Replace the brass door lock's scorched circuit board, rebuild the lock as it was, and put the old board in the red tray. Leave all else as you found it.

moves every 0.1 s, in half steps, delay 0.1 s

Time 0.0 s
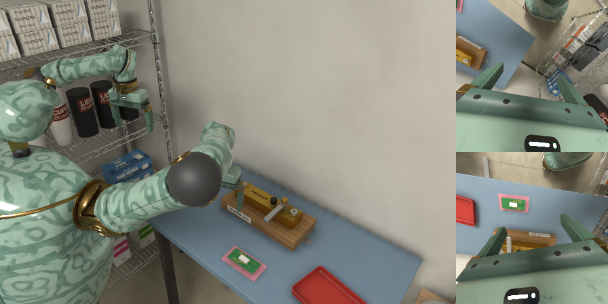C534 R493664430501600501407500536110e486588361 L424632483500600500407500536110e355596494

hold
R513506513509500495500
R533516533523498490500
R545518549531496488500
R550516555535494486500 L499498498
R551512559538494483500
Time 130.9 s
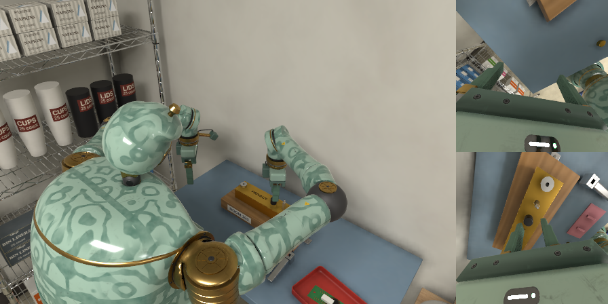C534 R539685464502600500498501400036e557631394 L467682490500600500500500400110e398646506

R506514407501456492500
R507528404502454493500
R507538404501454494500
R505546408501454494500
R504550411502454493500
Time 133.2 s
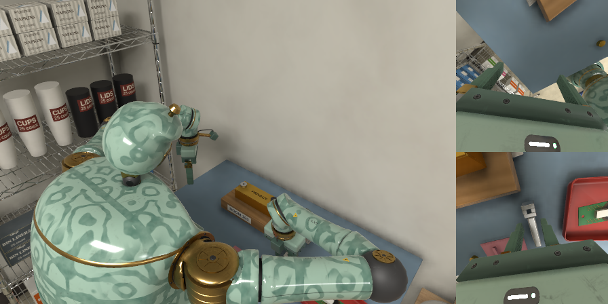C534 R542707418511599513574500432036e571638350 L467681489500600500500500400110e398646506

R500526500500500500500
R500528500
R499526498
R499518498
R500508500
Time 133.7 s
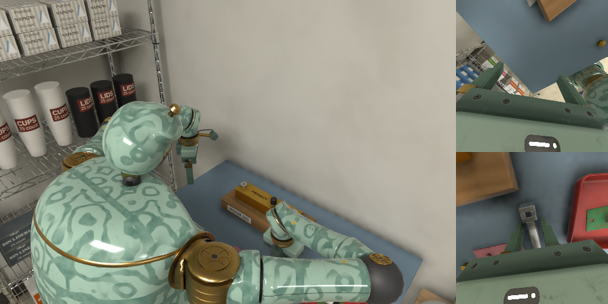C534 R542715418511599513574500433036e571642351 L467682489500600500500500400110e398646506

R499504498
hold
hold
R500498500500500500464
hold
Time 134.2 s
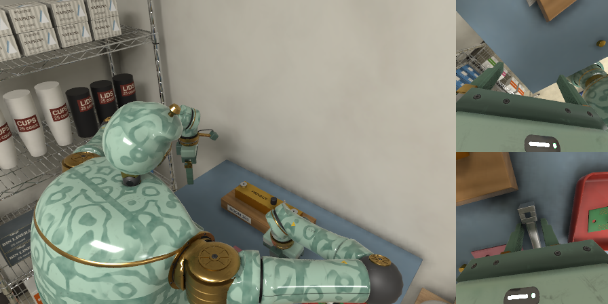C534 R542716418511599513574500433028e571642351 L467682489500600500500500400110e398646506

hold
hold
R500494500
R500472500498500501500
R498446504
R499422518495500504500
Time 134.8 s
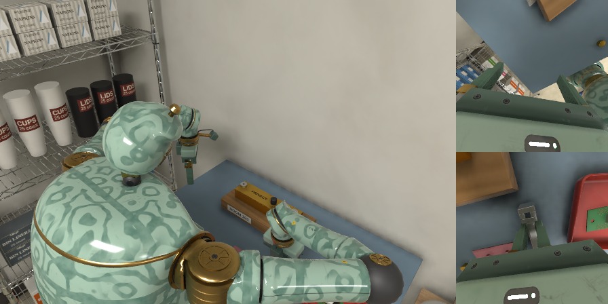C534 R542712418511599512574500433017e571639351 L467682489500600500500500400110e398646506

R498408534492500506500
R497410555492500506500
R498420572494500505500
R499432584494500505500
R498444590493500508500
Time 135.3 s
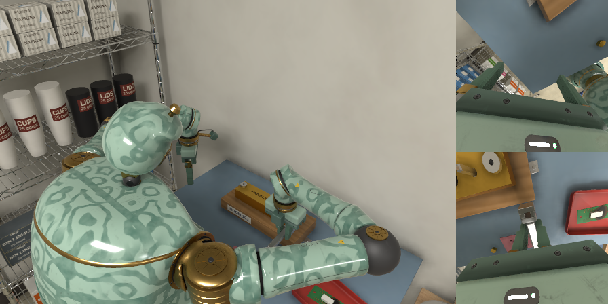C534 R542691430506600506574500433017e570630362 L467682489500600500500500400110e398646506

R497458591495500506500
R498472585495500504500
R499490564497500502500
R499504538498500501500
R499506516
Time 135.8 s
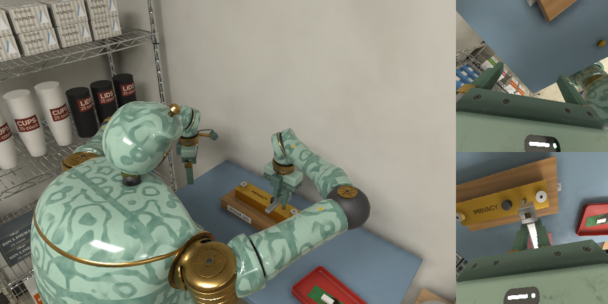C534 R541681453500600500574500433017e561624385 L467682490500600500500500400110e398646506

hold
hold
hold
hold
R502502499
R500506500
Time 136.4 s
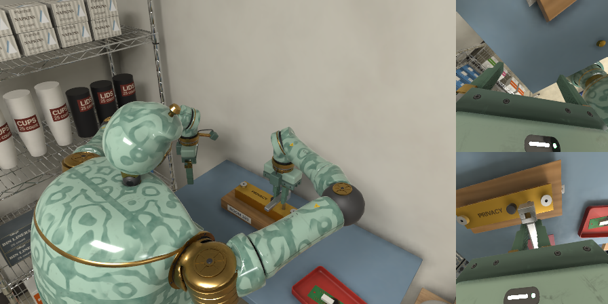C534 R541682455500600500574500433017e561625385 L467682489500600500500500400110e398646506

R500512500
R500516500
R499518498
R499520498
R499520498
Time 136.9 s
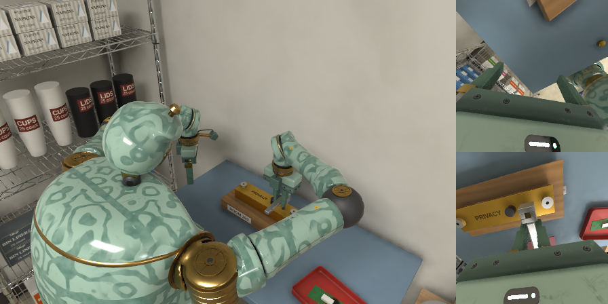C534 R541687455500600500574500433017e561628386 L467682489500600500500500400110e398646506

R500520500
R500520500
R500518500
R500514500
R500510500
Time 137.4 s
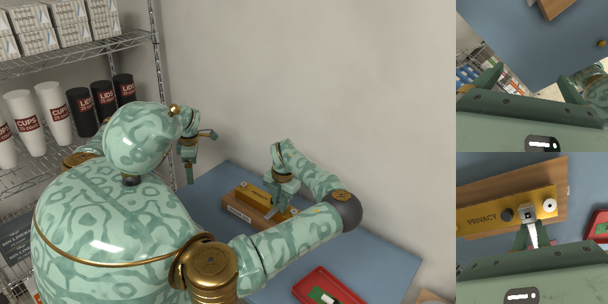C534 R541692455500600500574500433017e561631386 L467682489500600500500500400110e398646506

R500506500
hold
hold
R500500500500500500519
hold
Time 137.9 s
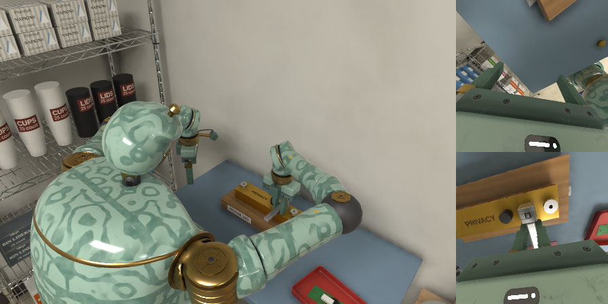C534 R541694455500600500574500433035e561631386 L467682489500600500500500400110e398646506

hold
hold
R499488498
R499468498
R491460495
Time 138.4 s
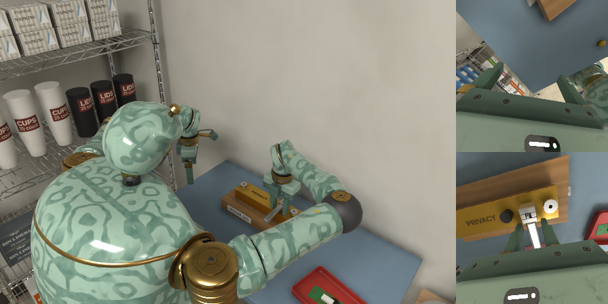C534 R541692455500600500574500433036e561631386 L467682489500600500500500400110e398646506

R475468491
R452480484
R426486476
R408492470
R402498467
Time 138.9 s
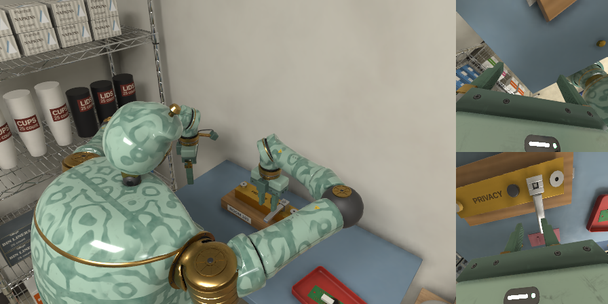C534 R529685451501600500574500433036e561627386 L467682489500600500500500400110e398646506

R400508466
R402516467
R407528468
R410542468
R421558473
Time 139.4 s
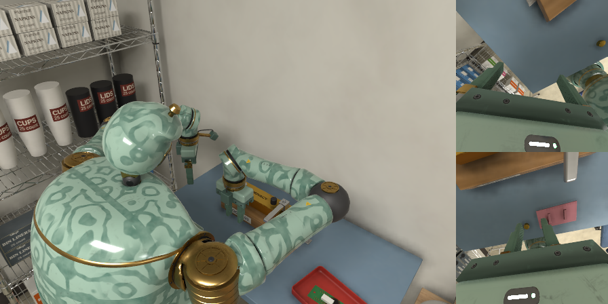C534 R500692441501600500574499433036e555632396 L467682489500600500500500400110e398646506

R436574479501500502500
R456578486
R475572491
R489550496
R498522497
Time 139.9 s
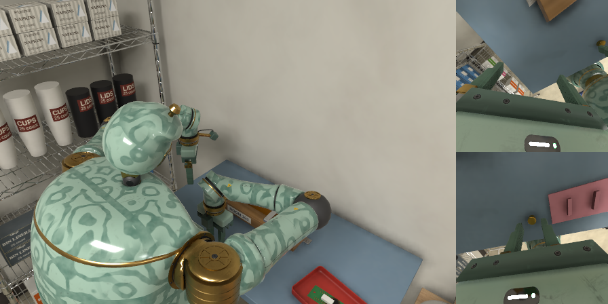C534 R489711438500600500574500433036e550645401 L467682489500600500500500400110e398646506

hold
hold
hold
R497506500
R497514500
R499520498
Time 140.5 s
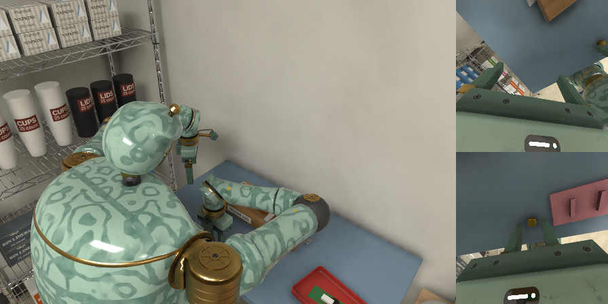C534 R489712438500600500574500433036e550646401 L467682489500600500500500400110e398646506

R500520500
R500514500
R499508498
hold
hold
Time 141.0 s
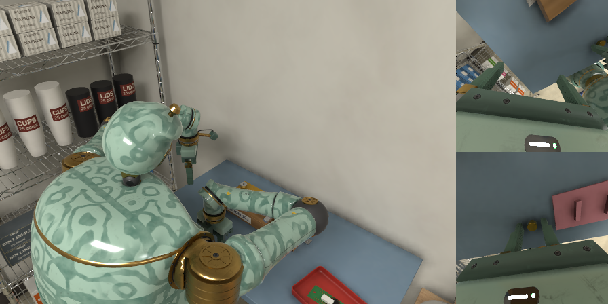C534 R489717438500600500574500433036e550649401 L467682489500600500500500400110e398646506

R500498500500500500464
hold
hold
hold
R499496498
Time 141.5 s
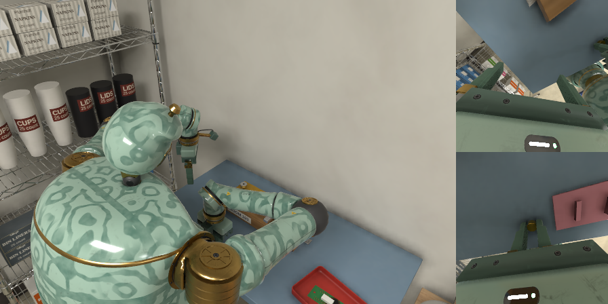C534 R489716438500600500574500433019e550649401 L467682489500600500500500400110e398646506

R500476500
R507450502
R523430507
R542422515
R561426524
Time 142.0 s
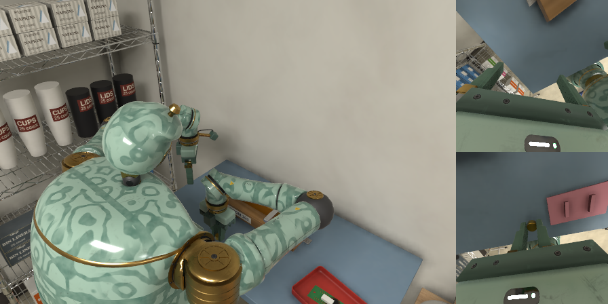C534 R492705439500600501574500433019e552643400 L467682489500600500500500400110e398646506

R573436529
R580446532
R586454532
R590462534
R591468536
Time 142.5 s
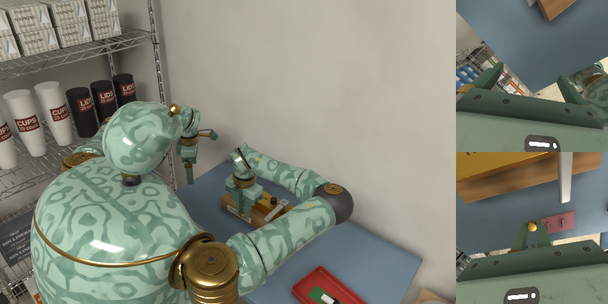C534 R516688448499600500574501433019e559628390 L467682489500600500500500400110e398646506

R592472535
R592478535
R590484534499500498500
R583488532
R561500524
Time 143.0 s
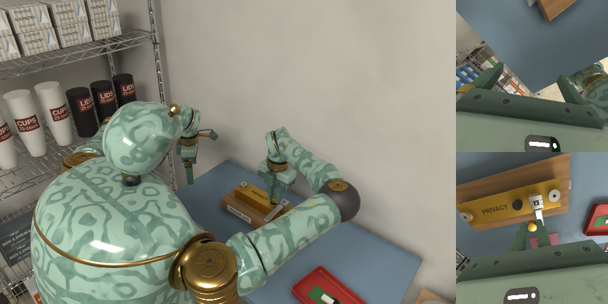C534 R541682458499600499574500433019e559624388 L467682489500600500500500400110e398646506

R537510515
R515508506
hold
hold
hold
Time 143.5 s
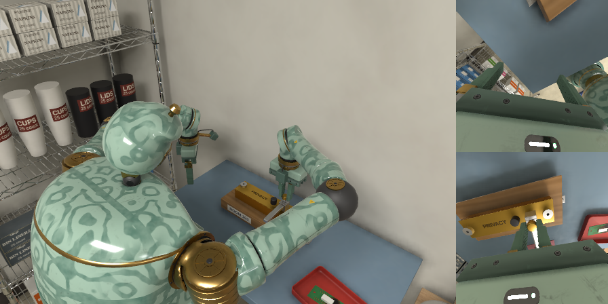C534 R546683460500600500574500433019e559625389 L467682489500600500500500400110e398646506

hold
R499502498
R497506500
R498510501
R500514500
R500514500
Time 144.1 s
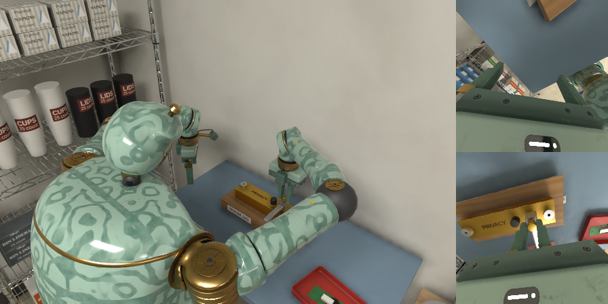C534 R546685460500600500574500433019e559626389 L467682489500600500500500400110e398646506

R499510498
R499504498
hold
hold
R499502498500500500517
hold
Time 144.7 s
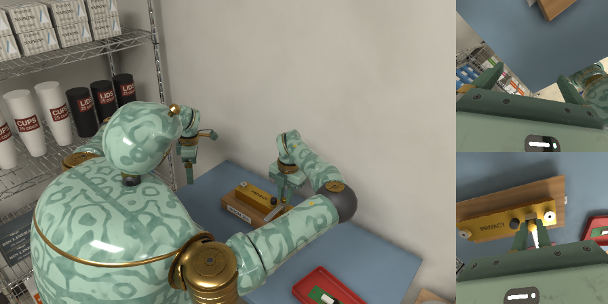C534 R546687460500600500574500433030e559627389 L467682489500600500500500400110e398646506

hold
R500498500
R500490500
R499474498
R499472498
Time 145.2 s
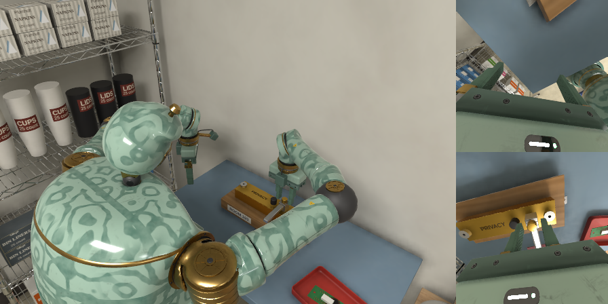C534 R546686460500600500574500433036e559627389 L467682489500600500500500400110e398646506

R499484498
hold
hold
R500500500500500500464
hold
hold
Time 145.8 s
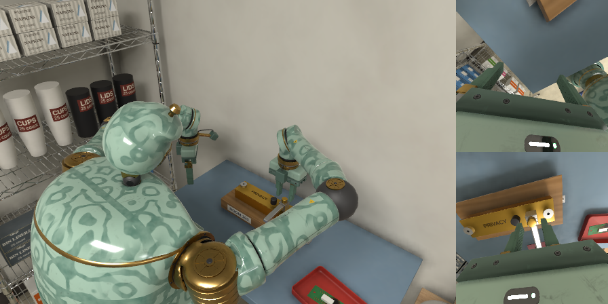C534 R546683460500600500574500433031e559625389 L467682489500600500500500400110e398646506

hold
hold
R499506498
R499516498
R500518500
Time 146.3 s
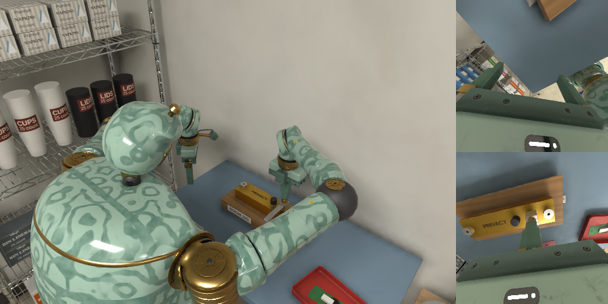C534 R546684460500600500574500433000e559625389 L467682489500600500500500400110e398646506

R502520499
R502526499
R502530499
hold
R500526500
R502510499
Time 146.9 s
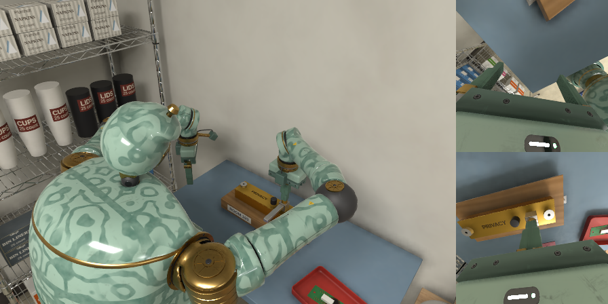C534 R546685460500600501574500433000e559626389 L466681489501600500500500400110e398646506

R502494499498500501536
R500490500
hold
R499506498
R499520498
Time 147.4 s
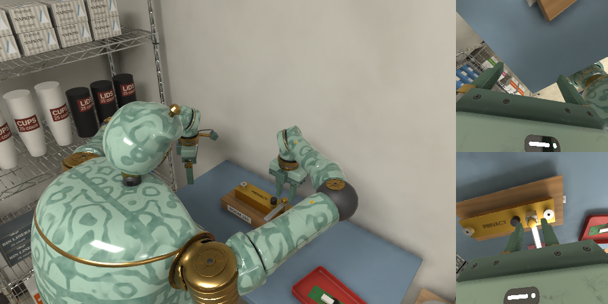C534 R546684460500600500574500433036e559625389 L467682489500600500500500400110e398646506

R500518500
R500508500
hold
hold
R499500498500500500464
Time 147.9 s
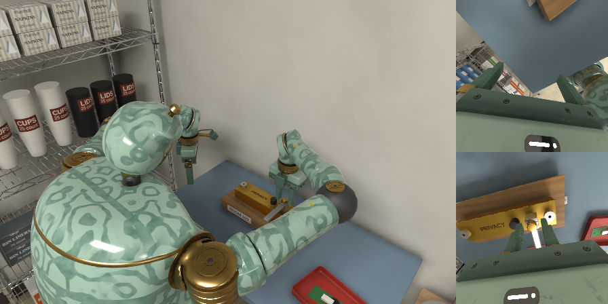C534 R546687460500600500574500433036e559627389 L467681489500600500500500400110e398646506

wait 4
R499496498
R499494498
hold
R499492498
hold
hold
R499492498500500500517
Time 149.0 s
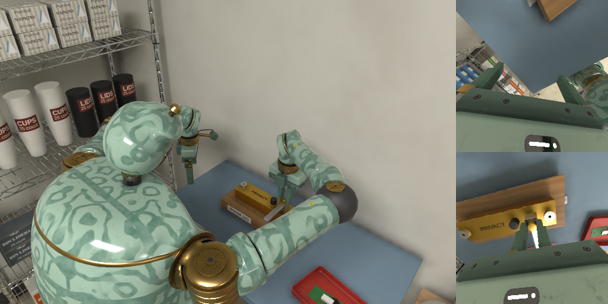C534 R546687460500600500574500433019e559627389 L467682490500600500500500400110e398646506

hold
hold
hold
R500494497500500500506
R500480490
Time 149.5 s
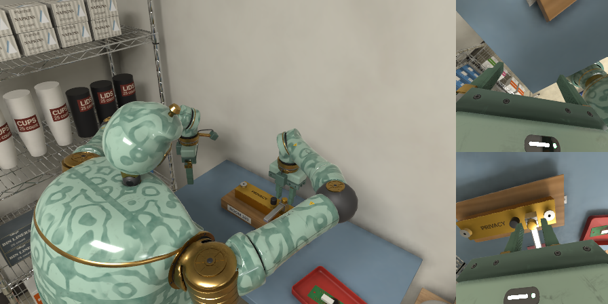C534 R546686460500600500574500433042e559626389 L467682490500600500500500400110e398646506

R499466473500500500525
R497458447
R497456424500500500530
R497454411
R497454404500500500514
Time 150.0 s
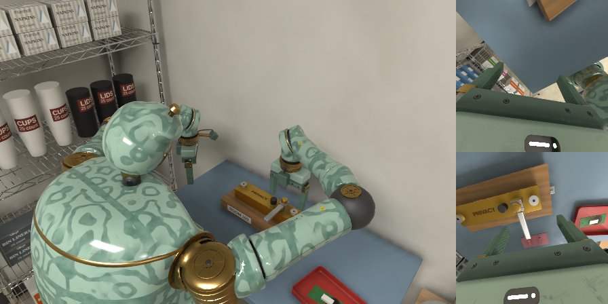C534 R546675444500600501574500433097e565620375 L467682489500600500500500400110e398646506

R497458404
R495468415
R495482435
R498492458
R498498481
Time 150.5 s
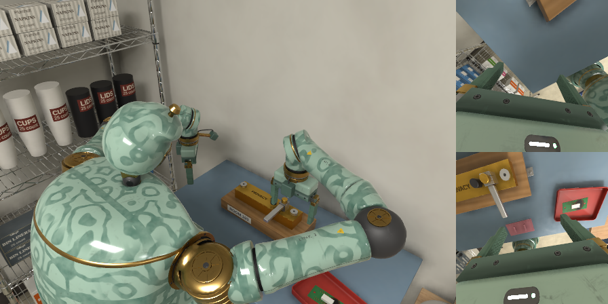C534 R545668425500600501574501433110e569617356 L467682489500600500500500400110e398646506

hold
hold
R500498500
hold
hold
